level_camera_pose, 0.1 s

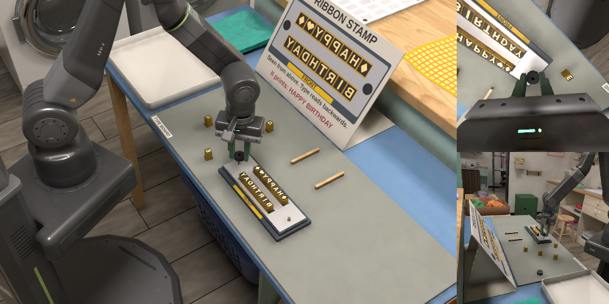R 19 1004 952, -1 100 0, -97 -1 25, 26. Base. Camera 1072, -1 72 69, 100 1 0
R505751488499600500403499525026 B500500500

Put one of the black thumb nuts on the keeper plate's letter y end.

R505751488499600500403499525000
